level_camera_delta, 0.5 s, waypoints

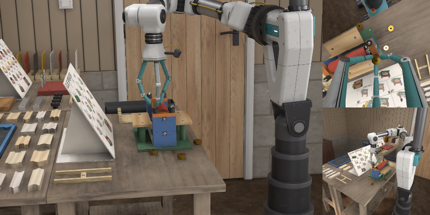R -30 420 1785, 0 100 0, -75 0 -66, 23, tips 0 -17 198, 15 9 199, -16 9 199. Base. Camera 588, -1 24 97, 100 2 0

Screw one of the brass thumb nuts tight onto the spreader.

R500503500500500500485t500508498i488495496m512493496 B500500500
